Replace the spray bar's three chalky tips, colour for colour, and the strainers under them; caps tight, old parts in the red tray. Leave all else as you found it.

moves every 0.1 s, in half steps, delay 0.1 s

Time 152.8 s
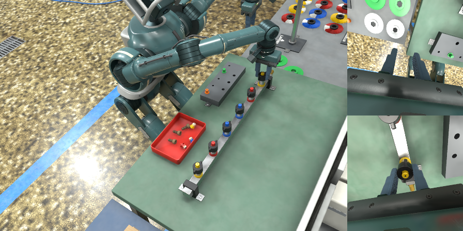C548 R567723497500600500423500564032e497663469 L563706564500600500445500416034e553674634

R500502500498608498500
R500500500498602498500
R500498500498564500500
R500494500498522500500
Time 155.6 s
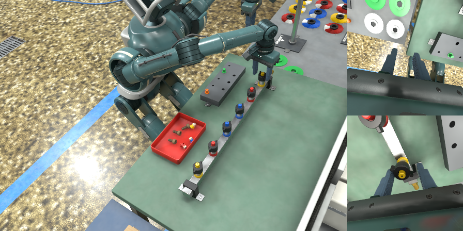C548 R565723498501600500430501571050e496662469 L563706564500600500445500416034e553674634

R447500501e467468476
R458500527
R475500541
R497500552
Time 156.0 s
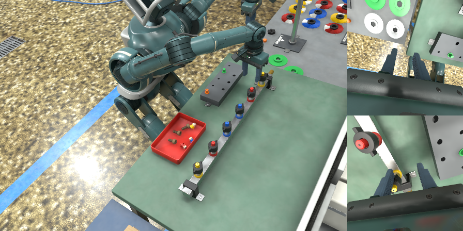C548 R555723499501600499430501572051e489656462 L563706564500600500445500416034e553674634

R519500555
R539500543
R549500528
R552500505
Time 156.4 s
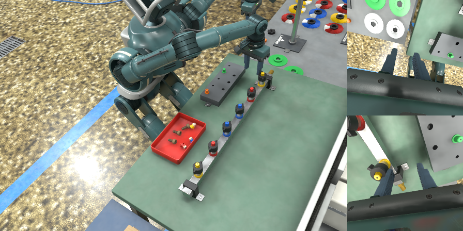C548 R560723509500600500430501572050e494657470 L563706564500600500445500416034e553674634

R547500482
R531500462
R512500451
R488500448
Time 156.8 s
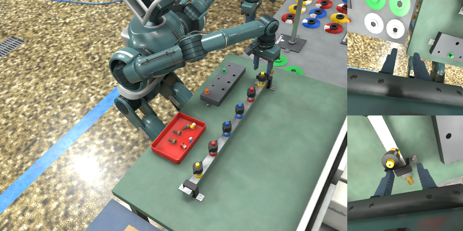C548 R568723505500600500430500572050e499663475 L563706564500600500445500416034e553674634

R468500452
R454500466
R447500485e462466465
R450500512
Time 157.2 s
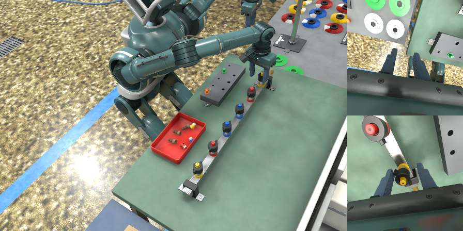C548 R561723496501600500430501572051e493660465 L563706564500600500445500416034e553674634

R462500531
R482500546
R503498553
R526498550
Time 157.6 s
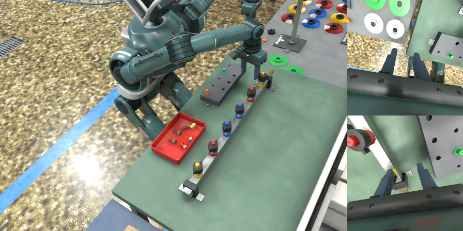C548 R555723503501600499430501572051e490655464 L563706564500600500445500416034e553674634

R543500540
R552500521
R553500499
R541502475
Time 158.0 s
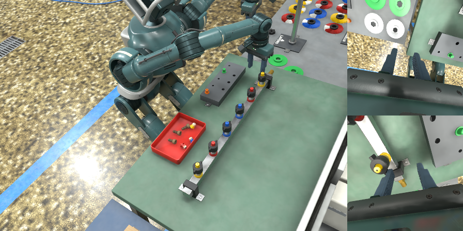C548 R564723510500600500430500572050e496660473 L563706564500600500445500416034e553674634

R525502459
R503500448
R486500448
R488500464
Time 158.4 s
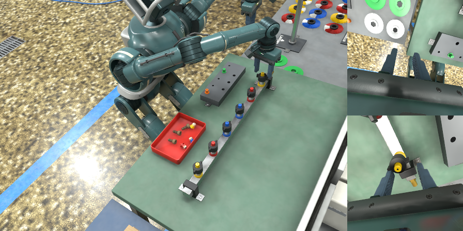C548 R567723501501600500430500572050e498663472 L563706564500600500445500416034e553674634

R498500484
hold
hold
hold
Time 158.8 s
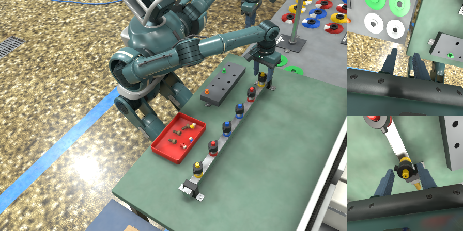C548 R567723497501600500430501572050e497663469 L563706564500600500445500416034e553674634

R500500500500464500500
R500500500500430500500e504504497
R500502500500420502500
R500502502500418500500
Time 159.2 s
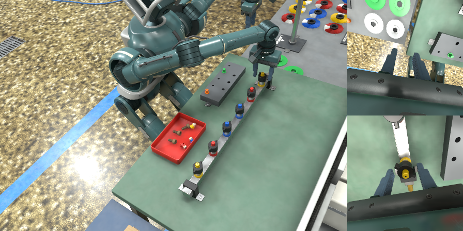C548 R567723497501600500410501544050e497663468 L563706564500600500445500416034e553674634

R500502500500418500500
R500500500500424500500
R500500500500452500500
hold
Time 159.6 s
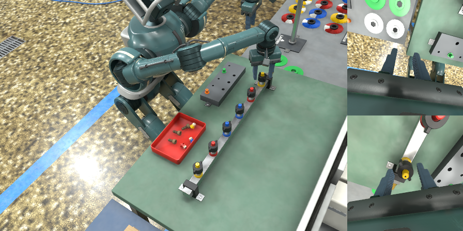C548 R567723498501600500401501488050e497666466 L563706564500600500445500416034e553674634

hold
R500500502500500502460
R500500500500500500460
R500500500500500500460
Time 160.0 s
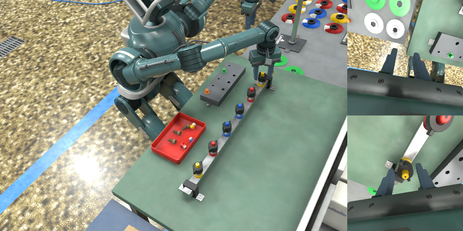C548 R567723498500600500401500485042e498666466 L563706564500600500445500416034e553674634

R500500500500500500463
hold
hold
R500500500500508500500
R500500500500542500500
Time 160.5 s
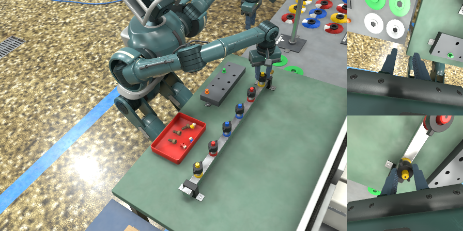C548 R567723497501600500401501485032e497666466 L563706564500600500445500416034e553674634

R500500500500580500500
R500500500500598500500e496482514
R500500500500600500500
R500500500500600498500
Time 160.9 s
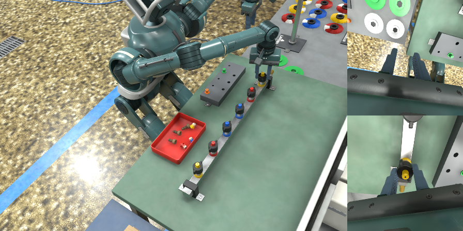C548 R567723497500600500406500535032e497664467 L563706564500600500445500416034e553674634

R500500500500594498500
R500500500498560500500
R500498500498522500500
hold
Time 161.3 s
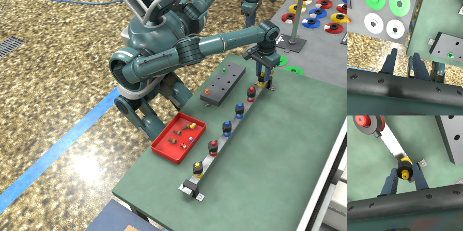C548 R567723498500600500443501582032e497662469 L563706564500600500445500416034e553674634

hold
R500498500500504500519 L500500500500500500540
L500500500500500500540
L500500500500500500540
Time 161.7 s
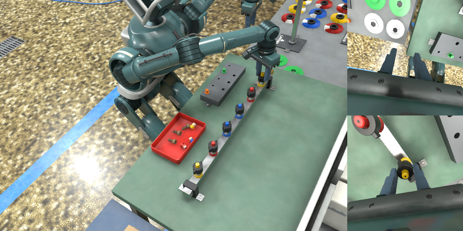C548 R567723497500600499445501583039e497662469 L563706564500600500445500416041e553674634

L500500500500500500534
R500502500
hold
hold
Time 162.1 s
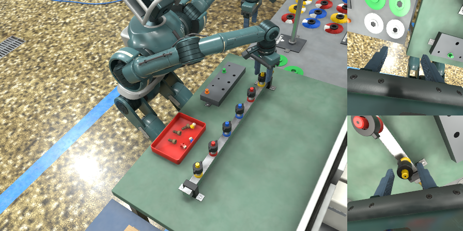C548 R567723498500600499445501584051e497662470 L563706564500600500445500416077e553674634

hold
R500492500
R500478500
R498456500500500500529
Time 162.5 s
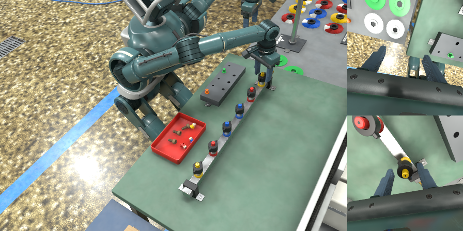C548 R567722497500600499446501584051e497662470 L563706564500600500445500416080e553674634

R496430499
R478416499e475460507
R446420495e452444484
R429434491e436442466
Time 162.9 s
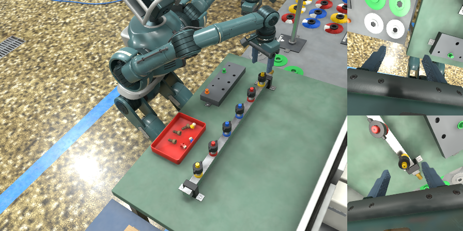C548 R563707497500600499446501584074e494656471 L563706564500600500445500416080e553674634

R427450491
R440466494500500500500
R460480497
R478488499
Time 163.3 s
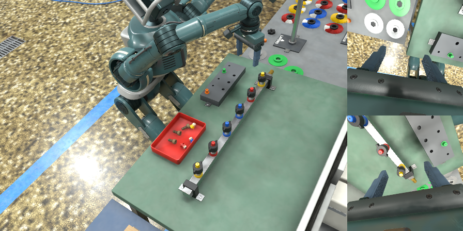C548 R549697495501600499446501584080e481645464 L563706564500600500445500416080e553674634

R492496499
hold
hold
hold
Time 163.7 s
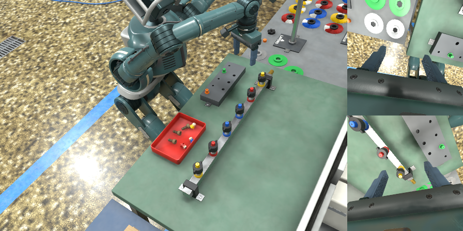C548 R547696495501600499446501584080e479644463 L563706564500600500445500416080e553674634

hold
hold
hold
hold
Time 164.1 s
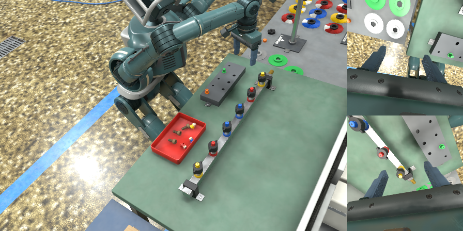C548 R547696495500600499446501584080e479644463 L563706564500600500445500416080e553674634

hold
hold
hold
hold
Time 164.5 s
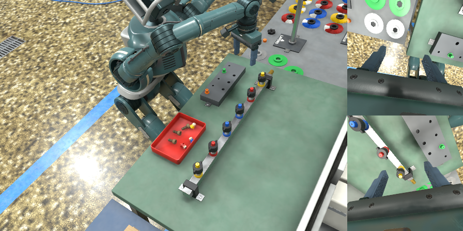C548 R547696495500600499446501584080e479644463 L563706564500600500445500416080e553674634

done
